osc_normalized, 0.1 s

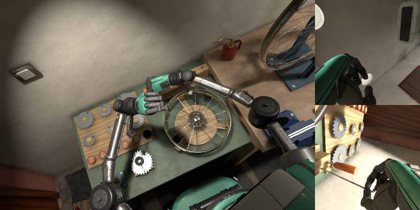R 712 49 186, 82 30 -49, -34 94 0, 0, tips 18 38 106, 20 51 108, 7 44 67, -10 41 59, -22 40 54. L 428 47 469, -38 -92 5, 33 -18 -93, 6, tips 18 -32 106, 18 -62 108, 6 -43 74, -10 -40 66, -21 -39 60. Base. Camera 143 137 1181, 40 -6 -91, -40 -91 -11

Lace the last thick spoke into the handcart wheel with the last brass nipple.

[-0.005, 0.001, 0.001, 0.000, 0.000, 0.000, 1.00, 0.000, 0.000, 0.000, 0.000, 0.000, 0.000, 0.000, 0.000, -0.006, 0.000, 0.000, 0.000, 0.000, 0.000, 0.000, 0.000, 0.000, 0.000, 0.000, 0.000, 0.000, 0.87, 0.000, 0.000, 0.000, 0.000, 0.000, 0.000, 0.000, 0.000, 0.000, 0.000, 0.000, 0.000, 0.000, 0.000, 0.000, 0.000, 0.000, 0.000]
